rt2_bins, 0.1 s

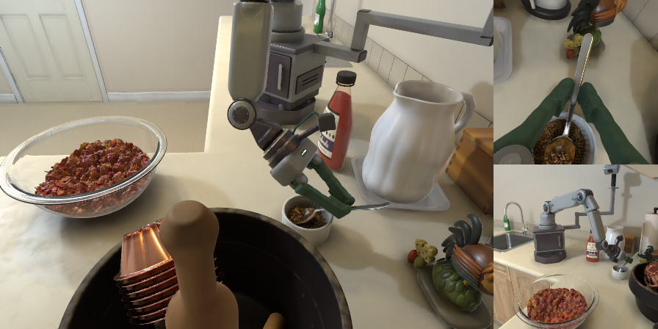R 356 401 86, -18 82 -54, 98 22 1, 7. Camera 732 530 432, -60 -54 -59, -67 74 1

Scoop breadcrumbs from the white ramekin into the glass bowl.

0 128 131 124 115 126 130 255
